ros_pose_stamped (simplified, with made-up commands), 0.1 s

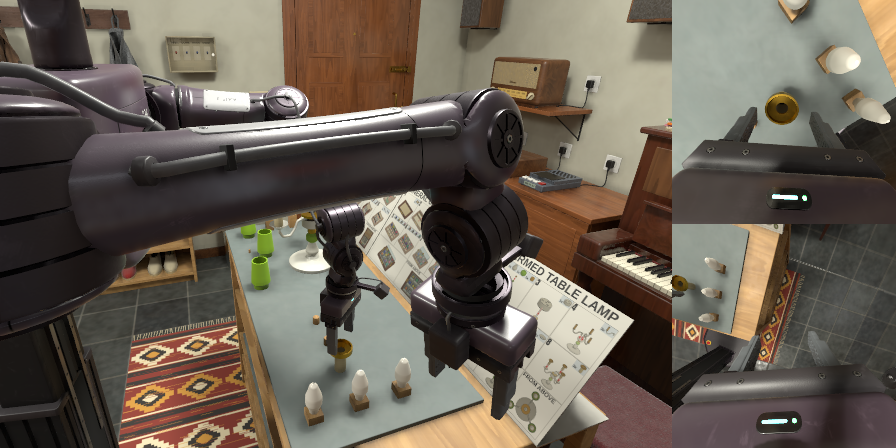R 530 -362 369, 18 11 -98, 53 -85 0, 68. L 469 46 107, 0 0 -100, -58 -82 0, 76. Base. Camera 325 -672 714, 16 90 -41, 99 -17 1
right_pose: {position: {x: 0.5304, y: -0.3620, z: 0.3692}, orientation: {x: -0.956, y: -0.275, z: -0.103, w: 0.029}}
right_gripper: {position: 0.0680}
left_pose: {position: {x: 0.4691, y: 0.0457, z: 0.1070}, orientation: {x: 0.953, y: -0.303, z: 0.000, w: 0.001}}
left_gripper: {position: 0.0758}
base: {forward: 0.0000, left: 0.0000, turn_left: 0.000}

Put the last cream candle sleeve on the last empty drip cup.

right_pose: {position: {x: 0.5305, y: -0.3619, z: 0.3691}, orientation: {x: -0.956, y: -0.275, z: -0.102, w: 0.029}}
left_pose: {position: {x: 0.4696, y: 0.0478, z: 0.1076}, orientation: {x: 0.953, y: -0.303, z: 0.000, w: 0.001}}
